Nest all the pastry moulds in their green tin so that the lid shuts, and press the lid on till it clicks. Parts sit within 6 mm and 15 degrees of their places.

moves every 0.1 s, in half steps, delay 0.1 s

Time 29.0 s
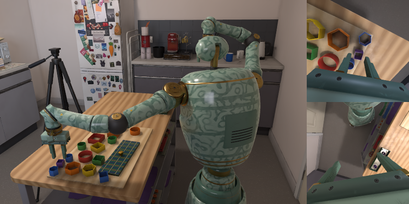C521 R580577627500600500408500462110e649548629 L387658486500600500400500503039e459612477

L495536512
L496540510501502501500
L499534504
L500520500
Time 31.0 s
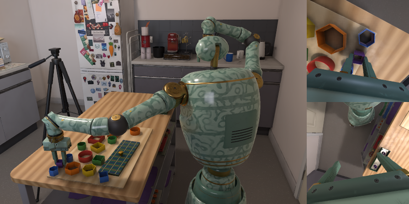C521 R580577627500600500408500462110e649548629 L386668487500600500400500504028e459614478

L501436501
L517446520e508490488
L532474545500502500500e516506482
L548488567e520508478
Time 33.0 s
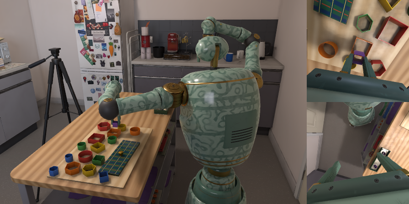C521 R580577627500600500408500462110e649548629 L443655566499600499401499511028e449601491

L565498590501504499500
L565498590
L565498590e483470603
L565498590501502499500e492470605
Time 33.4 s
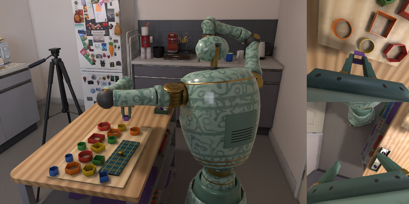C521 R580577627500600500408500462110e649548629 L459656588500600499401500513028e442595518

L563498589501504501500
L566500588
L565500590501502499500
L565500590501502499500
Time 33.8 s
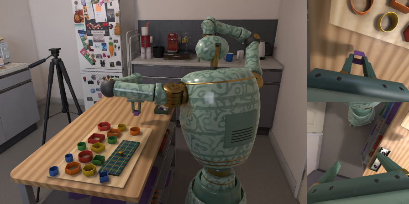C521 R580577627500600500408500462110e649548629 L471656605499600499401499515028e442591536

L565500590503504500500
L565500590
L565502590
L565502590500502500500
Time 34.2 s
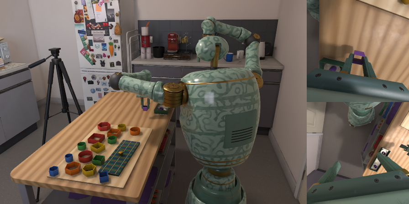C521 R580577627500600500408500462110e649548629 L485656625500600499401500517028e449589558

L565502590501504501500
L565502590
L565502590503502500500
L565502590503502500500
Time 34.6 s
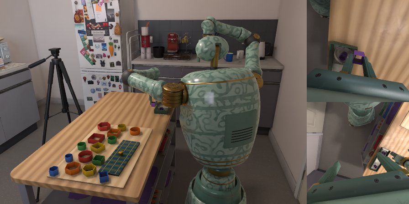C521 R580577627500600500408500462110e649548629 L499657644500600499402500519028e463590578

L563504589503504500500
L557504580
L548504570
L534502549504502501500
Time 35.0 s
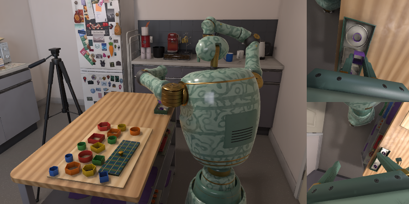C521 R580577627500600500408500462110e649548629 L512658662500600499402501521028e482594594

L522502530
L511500515
L504500504500500500500
hold
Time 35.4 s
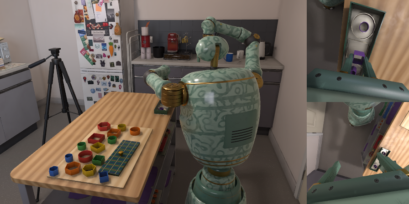C521 R580577627500600500408500462110e649548629 L516658668500600500402500521028e492596599

hold
L503510500
L506522503500498500500
L506528503
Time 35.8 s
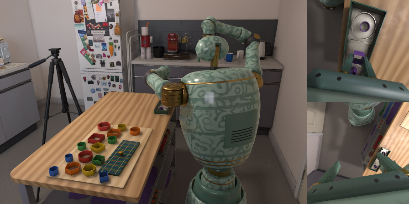C521 R580577627500600500408500462110e649548629 L516660668500600500402500521028e493597599

L503528500
L500534497501500501500
L499536499
L500526500
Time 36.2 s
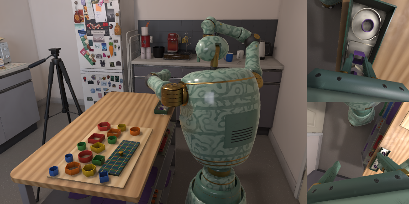C521 R580577627500600500408500462110e649548629 L517668668500600500402500521028e495601599

L501514499
hold
L499502499
hold
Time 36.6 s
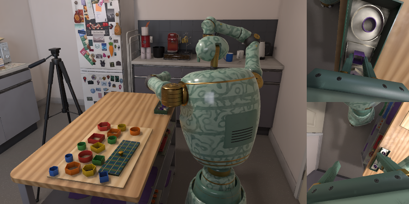C521 R580577627500600500408500462110e649548629 L517670668500600500402500521028e495603599

hold
L500502500500500500510
L500502500500500500506e504494501
Le503494503
hold
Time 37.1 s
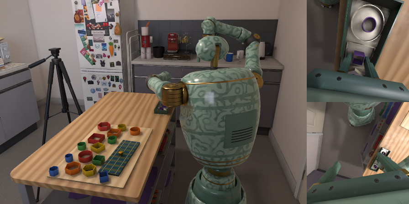C521 R580577627500600500408500462110e649548629 L517671668500600500402500521034e495603599

L500492497
L499468499
L498448496
L487452478500496500500
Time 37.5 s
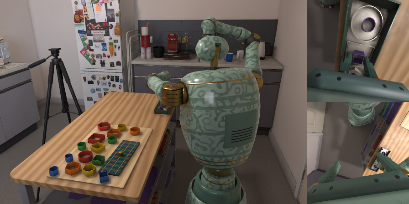C521 R580577627500600499408500462110e649548629 L517668668500600500402500521034e495601599

L471468455500490500513
L452480433499488499500
L440486417499488499500
L437490409499490499500
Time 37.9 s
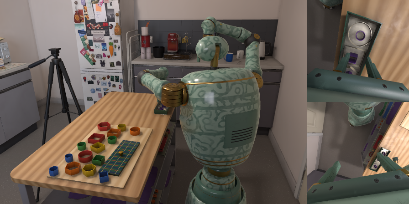C521 R580577627500600499408500462110e649548629 L511660660500600501401500515047e481594593

L438494407499490499500e415476427
L437496409497488500500
L437496409497488500500
L437498409499488499500
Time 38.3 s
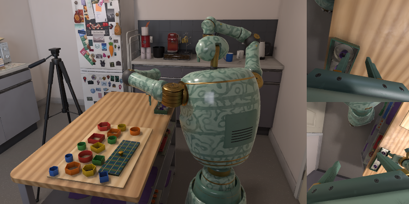C521 R580577627500600499408500462110e649548629 L496659641500600501400500507047e462589577

L435498407499490499500
L435498407497490500500
L437498409497488500500
L435500410497488500500
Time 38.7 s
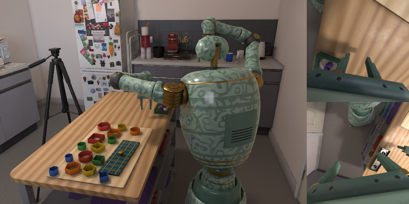C521 R580577627500600499408500462110e649548629 L482658621500600501400500499047e449589557

L435500410497488500500
L437500409499490499500
L437500409499490499500
L437500409497488500500
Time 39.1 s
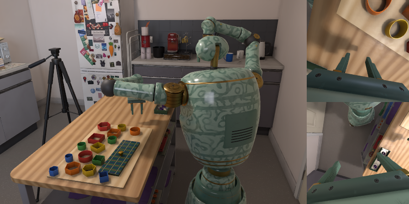C521 R580577627500600499408500462110e649548629 L466658599500600501401500489047e442592527

L435500410497488500500
L435500410499490501500
L435500410499490501500
L437502409497488500500
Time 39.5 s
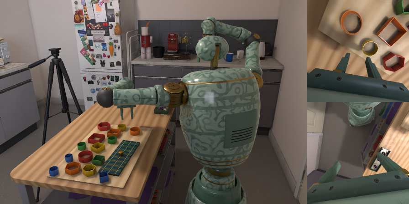C521 R580577627500600499408500462110e649548629 L454657583500600501402500482047e443596510

L435502410499488499500
L435502410500488500500e538532419
L435502410499488501500e540534428
L435502410499490501500e539528435
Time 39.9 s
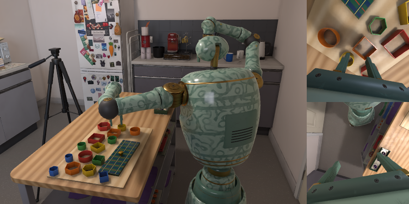C521 R580577627500600499408500462110e649548629 L440658563501600501404501473047e450602490

L434502409499490501500e537520447
L434504409497488500500e534520456
L435504410497488500500e530516463
L435504410499488501500e529514467
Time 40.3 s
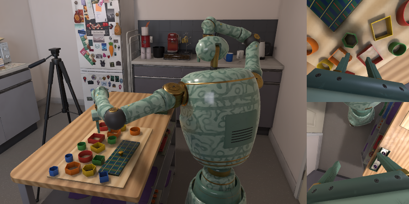C521 R580577627500600500408500462110e649548629 L426658544500600501406501466047e458608478

L434504409499488501500e524516476
L434502409499488501500e515514486
L434504409499490501500e509512492
L434504409499490501500e504512498
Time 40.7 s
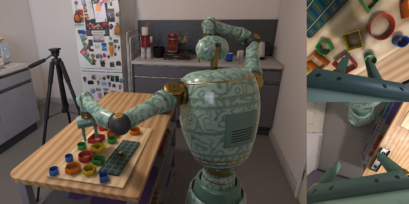C521 R580577627500600500408500462110e649548629 L411659525500600501410501457047e463611473

L435506410499488501500e500510503
L443506417499488501500e493504507
L451506429499490501500e491502510
L466504451499492501500
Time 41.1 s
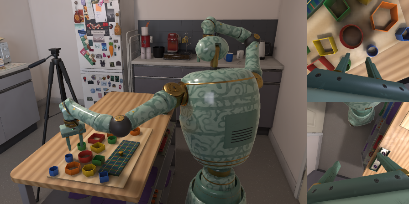C521 R580577627500600500408500462110e649548629 L398660506501600501413501450047e463613473

L478504470499494501500
L489500485
hold
hold
